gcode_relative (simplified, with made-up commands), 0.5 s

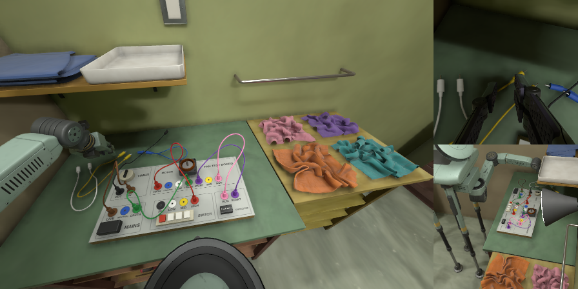R 732 361 79, 55 13 -83, 24 -97 1, 26. Base. Camera 237 -15 513, 72 -13 -69, -18 -98 0

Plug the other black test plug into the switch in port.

G91 G1 X72.2 Y-46.0 Z-18.8 A-3.9 B12.0 C36.0 S26.3
